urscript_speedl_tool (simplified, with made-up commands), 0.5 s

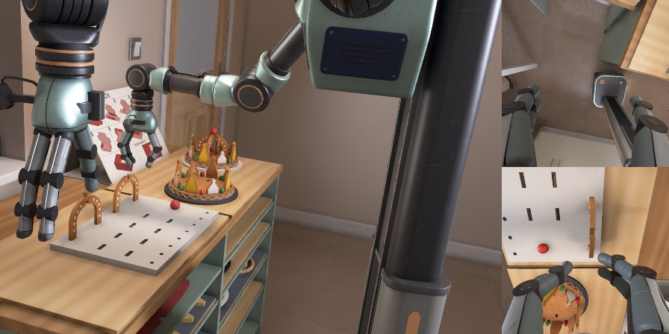R -270 424 1359, 0 100 0, -97 0 25, 36, tips 0 -27 145, 12 26 146, -12 26 147. L -194 230 556, 0 100 0, 9 0 100, 126, tips 0 75 145, 12 -74 147, -12 -74 147. Base. Camera 573, 3 29 96, 100 -10 0

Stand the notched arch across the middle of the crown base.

right: speedl(in_tool([0.025, 0.017, 0.013, -0.01, -0.01, 0.07]), a=5)
right: rq_move(181)
right: set_thumb([0.000, 0.000, 0.000])
right: set_index([0.000, 0.000, 0.000])
right: set_middle([0.000, 0.000, 0.000])
left: speedl(in_tool([0.000, 0.000, 0.000, 0.00, 0.00, 0.00]), a=5)
left: rq_move(0)
left: set_thumb([0.000, 0.000, 0.000])
left: set_index([0.000, 0.000, 0.000])
left: set_middle([0.000, 0.000, 0.000])
set_base([0.000, 0.000, 0.000])
